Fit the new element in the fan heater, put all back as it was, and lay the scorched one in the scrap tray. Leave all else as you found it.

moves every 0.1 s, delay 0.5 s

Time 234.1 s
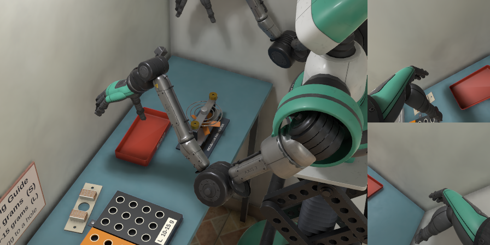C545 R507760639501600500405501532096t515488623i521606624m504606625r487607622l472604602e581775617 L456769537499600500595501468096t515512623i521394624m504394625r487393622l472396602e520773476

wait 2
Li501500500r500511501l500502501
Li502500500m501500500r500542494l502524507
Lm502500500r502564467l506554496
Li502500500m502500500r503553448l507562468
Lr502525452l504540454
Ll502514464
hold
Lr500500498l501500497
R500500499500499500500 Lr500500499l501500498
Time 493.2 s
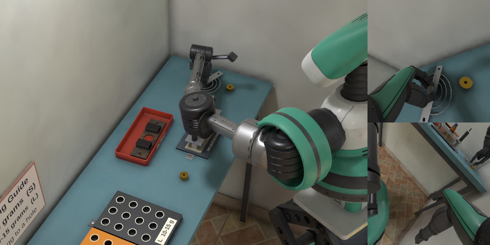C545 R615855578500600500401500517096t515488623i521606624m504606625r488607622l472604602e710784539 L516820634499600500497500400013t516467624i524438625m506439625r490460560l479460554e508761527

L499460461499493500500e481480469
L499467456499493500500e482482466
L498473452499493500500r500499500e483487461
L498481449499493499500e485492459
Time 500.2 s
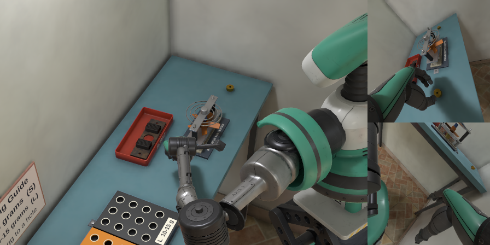C545 R615854578500600500401500517096t515488623i521606624m504606625r488607622l472604602e710784539 L499814526499600501510501400028t515475624i524431625m507431626r490460566l478461559e510742421

hold
hold
L500503501
L499506501
L499509501
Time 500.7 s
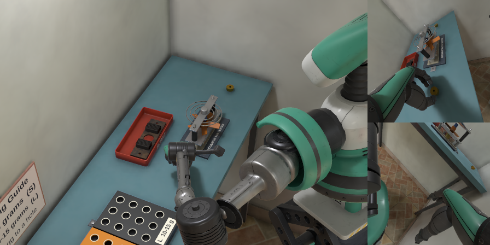C545 R615854578500600500401500517096t515488623i521606624m504606625r488607622l472604602e710784539 L499817526499600500508501400028t515475624i524431625m507431626r490460566l478461559e508742422

L500509500t500497500i500502500m500504500
L501508500t500495500i500508500m500506500
L500507500t500495500i500510500
Lt500495500i500505500m500506500
Lt500497499i499501499m500502499
Lt501490497i499503498m500504498r500500499l501500499
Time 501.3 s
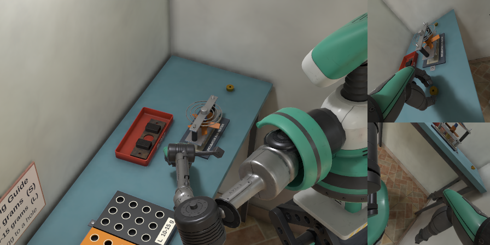C545 R615854578500600500401500517096t515488623i521606624m504606625r488607622l472604602e710784539 L498820526499600500508500400028t515475624i524431625m507431626r490460566l478461559e507743423

Lt502484495i498507498m499506497r500500497l501500497
Lt501487497i499506499m499505498
Lt501489497i499506498r500500497
Lr500500497l501499498
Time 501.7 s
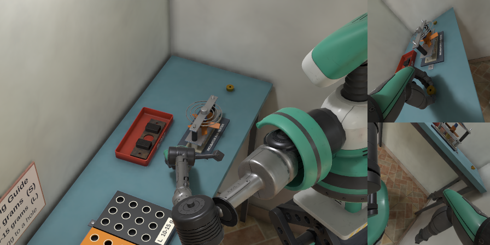C545 R615854578500600500401500517096t515488623i521606624m504606625r488607622l472604602e710784539 L499822526499600501508501400020t515473625i524437626m507437626r490460566l478461559e506743424

Ll501499498
L500499500500499500500
L500495502500497500500r500500497l500500498
L499488505500493500500
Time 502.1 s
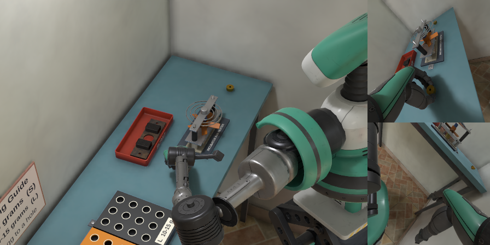C545 R615854578500600500401500517096t515488623i521606624m504606625r488607622l472604602e710784539 L499822526499600500508501400018t515470624i524436626m506437625r490460564l479461557e506743424

L497479511500489500500
L495472516500486500500r500499498l500499498
L493470519500483500500
L493470521500482500500
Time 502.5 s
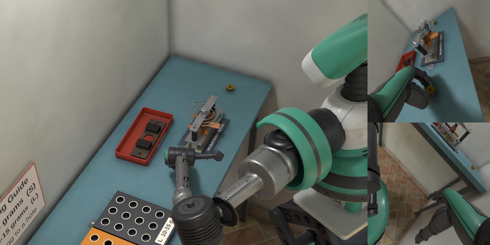C545 R615854578500600500401500517096t515488623i521606624m504606625r488607622l472604602e710784539 L499822526499600500509500400018t515470624i524436625m506437625r490460561l479460555e506743424

L496470521500483500500t501488496i499507498m500506497r499499499l500499499
L499470521500483500500t501486496i498508498m500507497
L503472520500482500500t501484495i498509497r500499499
L507474519500482500500r500499499
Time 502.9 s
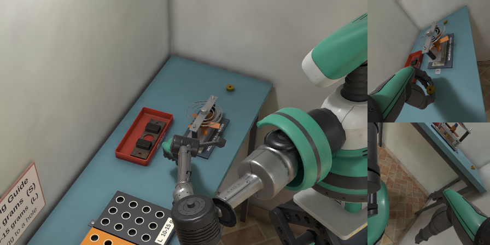C545 R615854578500600500401500517096t515488623i521606624m504606625r488607622l472604602e710784539 L497814530499600500524501403018t515470624i524436625m506437625r490460558l479460553e505743425

L511476519500483500500
L514478518500483500500i499509498
L517481518500483500500
L518486518500483500500e486493548
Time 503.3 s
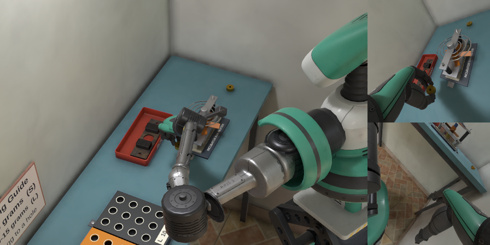C545 R615854578500600500401500517096t515488623i521606624m504606625r488607622l472604602e710784539 L495801539499600500549501413018t515470624i524436625m506437625r490458557l478459551e499744433

L516497516500484500500
L512506513500486501500
L507511507500491500500
L502510502500496500500t501490498i498506498m501504499r500499499
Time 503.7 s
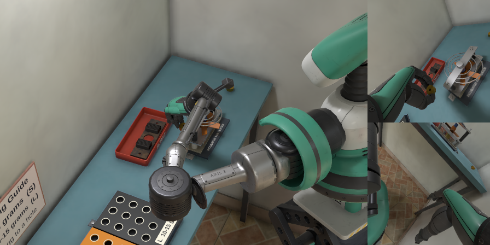C545 R615854578500600500401500517096t515488623i521606624m504606625r488607622l472604602e710784539 L499791547500600501570501429018t515470624i524436625m506437625r490458556l478458551e491744447

L500506499
hold
Lt501489497
hold
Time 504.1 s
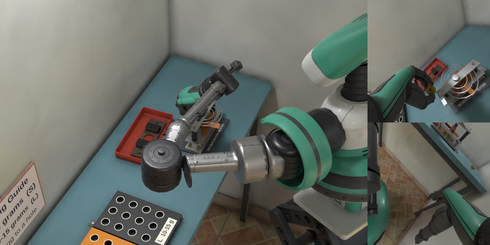C545 R615855578500600500401500517096t515488623i521606624m504606625r488607622l472604602e710784539 L506789554499600501585501447018t515470624i524437625m506437625r490458556l478458551e486743466

hold
hold
hold
L501503501
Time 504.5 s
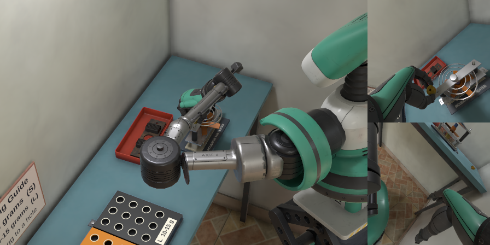C545 R615854578500600500401500517096t515488623i521606624m504606625r488607622l472604602e710784539 L507792555499600501587501450019t515471624i523436625m506437625r490457556l478458551e486744468

L501507502
L501508501
L501507500
hold
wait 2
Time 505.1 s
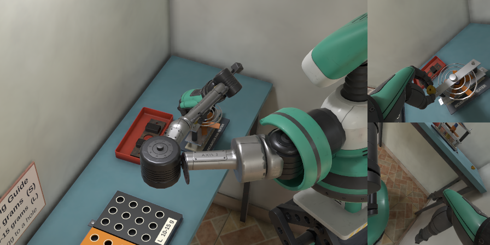C545 R615854578500600500401500517096t515488623i521606624m504606625r488607622l472604602e710784539 L507793555499600501587501450019t515471624i523436625m506437625r490457556l478458551e486744468

hold
hold
L500500500500510500500
L500501500500522499500
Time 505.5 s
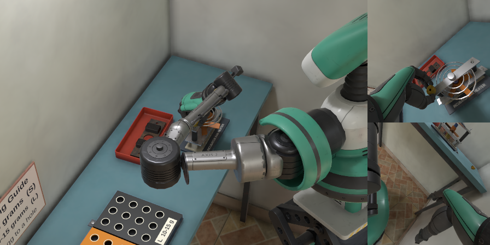C545 R615854578500600500401500517096t515488623i521606624m504606625r488607622l472604602e710784539 L507795555499600501587501450019t515471624i523436625m506437625r490457556l478458551e485745469

L500502500500535499500
L500502499500545500500t502488497i499507498m500505498
L500501499500549500500t502486496i499508498m500506498
L500501500500548500500t502484495i499509497m499507497
L500501500501547500500
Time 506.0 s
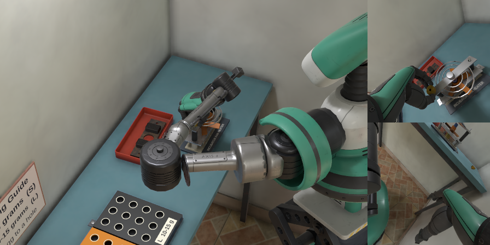C545 R615855578500600500401500517096t515488623i521606624m504606625r488607622l472604602e710784539 L507795555499600501581501441019t514471624i523436625m506437625r490457556l478458551e486745467

L500501500501546499500
L500501500501546499500
L500501501500547500500e493499518
L500500500500549500500
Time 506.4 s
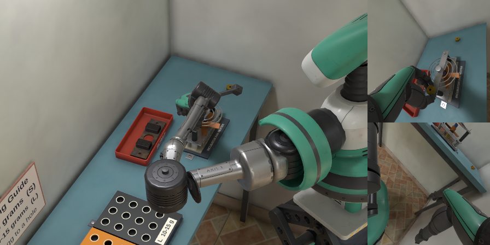C545 R615854578500600500401500517096t515488623i521606624m504606625r488607622l472604602e710784539 L507796555499600499528500404018t515470624i524436625m506437625r490457556l478458551e489745451

L500500500500550500500
L501500500500551500500
L501500500500551500500e493501544
L501500500500550500500
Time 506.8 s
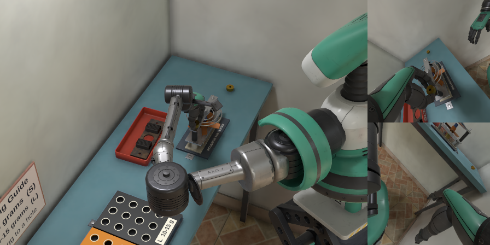C545 R615854578500600500401500517096t515488623i521606624m504606625r488607622l472604602e710784539 L507797555499600500460500408018t515470624i524437625m505437625r490457556l478458551e490746450

L501500500500550500500t501485496
L501500500500544500500t500493498i499504499m500503499e502500540
L501500500499534501500t499500500i500499500m500499500
L500500500499514501500t500501500
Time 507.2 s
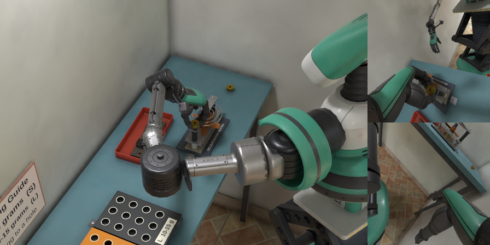C545 R615854578500600500401500517096t515488623i521606624m504606625r488607622l472604602e710784539 L507797555499600501408500460018t515470624i524437625m505437625r490457556l478458551e486747463

L500500499499491501500t499501500i500499500m500498500
L500500499500470501500t500501500i500498500m500498500
L500500499500455500500m500498500
L500500499500448500500e500496453
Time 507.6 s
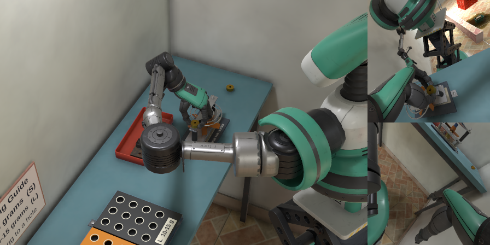C545 R615854578500600500401500517096t515488623i521606624m504606625r488607622l472604602e710784539 L507797555501600501404500526018t516471624i524436625m505437625r490457556l478458551e485747481

L500500499500446500500
L500499500501445500500
L500499500501445500500m500499500r500502504l500501503
L501500499501448500500m501499500
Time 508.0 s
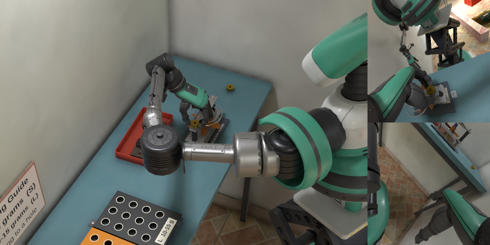C545 R615855578500600500401500517096t515488623i521606624m504606625r488607622l472604602e710784539 L507797555499600500400499504023t515473624i524434625m505435625r490457556l478458551e485747480

L501499499501452500500r500502507
L501499500501454500500l501502503
L501500501500455500500t499501500r500501504l501502503
L500500500500455500500i500499500r500500502l501501503
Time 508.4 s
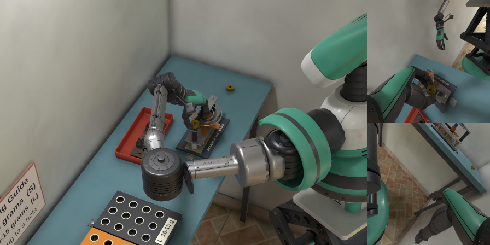C545 R615854578500600500401500517096t515488623i521606624m504606625r488607622l472604602e711784539 L507797555499600500428499431024t516473624i524433625m505434625r490457556l478458551e487746460

L500499501500453500500m500499500r500500502e494497513
L500499501500450500500r500500502l500500502
L500499501500448501500
L500500500500447501500t500499500i500501500m500501500l500500502
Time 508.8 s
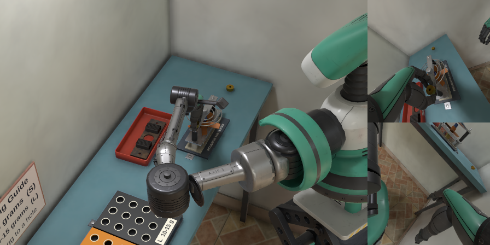C545 R615854578500600500401500517096t515488623i521606624m504606625r488607622l472604602e710784539 L507797555500600500491500400024t516473624i524433625m506433625r490459563l479460555e490746448

L500500500499454501500t500495500i500505500m500505500
L500499500499465501500e497499543
L500500500499487500500t500499500i500505500m500505500
L500500500499510500500i500505500m500500499
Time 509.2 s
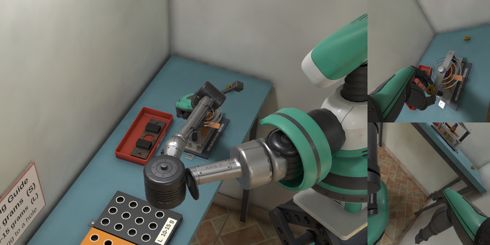C545 R615854578500600500401500517096t515488623i521606624m504606625r488607622l472604602e710784539 L507797555500600501559500419026t515474624i524433625m506432625r490460565l479461558e488745454

L500500499499531500500t501493498i499502499m500503498
L500501499499546500500t501486497i499504499m500505498r500500498l500499498
L500500498500552500500t501480494i498506497m500508497r500500497l501500497
L500500499500552500500i499507498
